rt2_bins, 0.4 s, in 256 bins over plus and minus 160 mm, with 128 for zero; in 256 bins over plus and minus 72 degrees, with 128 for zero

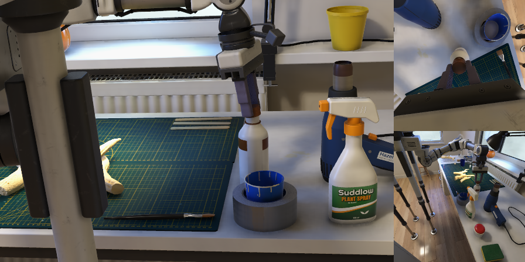R 631 -335 164, -4 -15 -99, -96 28 0, 31. Camera -544 -430 558, 92 16 -35, 15 -99 -6

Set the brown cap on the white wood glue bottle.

0 128 127 123 140 125 128 255
